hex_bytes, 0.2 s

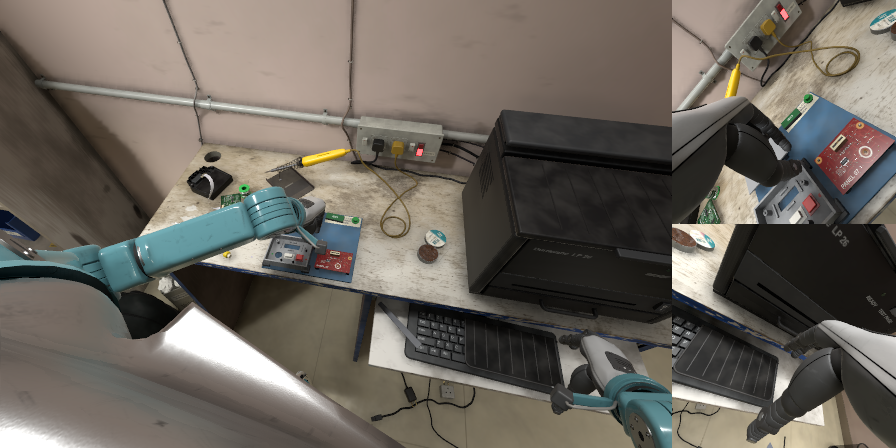R 381 559 106, 0 100 0, 52 0 85, 96, tips 15 -12 123, 21 106 124, 4 106 125. L -49 567 391, 1 100 1, -36 2 -93, 7, tips 15 -31 124, 15 -62 125, 7 -45 65. Base. Head 31 53. Camera 627, 0 80 60, 100 0 0

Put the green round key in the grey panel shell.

8008008008008008000008008008008008008008008008008946A37F67E180A9AEE9A8008008008047F280180180F83D800800800800800
